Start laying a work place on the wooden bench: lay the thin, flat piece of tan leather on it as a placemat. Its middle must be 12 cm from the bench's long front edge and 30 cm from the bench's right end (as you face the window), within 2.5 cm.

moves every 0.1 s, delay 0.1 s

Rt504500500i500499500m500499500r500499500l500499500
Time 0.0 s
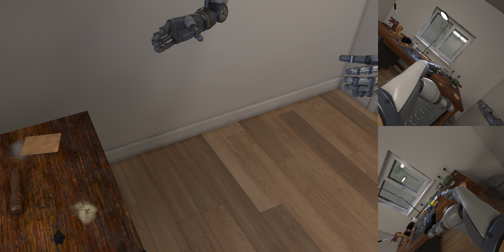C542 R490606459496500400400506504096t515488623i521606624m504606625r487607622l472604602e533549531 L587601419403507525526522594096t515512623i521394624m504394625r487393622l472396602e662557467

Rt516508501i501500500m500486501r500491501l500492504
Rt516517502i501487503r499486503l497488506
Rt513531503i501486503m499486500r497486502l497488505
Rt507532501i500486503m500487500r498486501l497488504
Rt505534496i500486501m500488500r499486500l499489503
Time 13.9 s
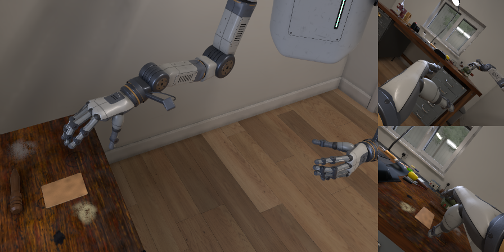C542 R440641396455580461439440448096t515488623i521605624m504607626r488607621l472601604e520634478 L587671419403507525526522594096t515512623i521394624m504394625r487393622l472396602e662627467

hold
hold
hold
hold
hold
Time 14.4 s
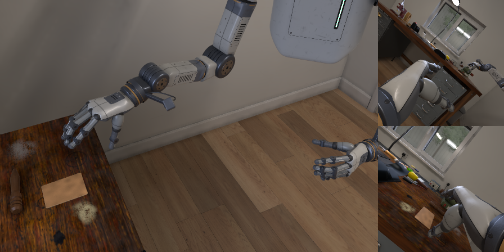C542 R440641396455580461439440448096t515488623i521605624m504607626r488607621l472601604e520634478 L587671419403507525526522594096t515512623i521394624m504394625r487393622l472396602e662627467

done
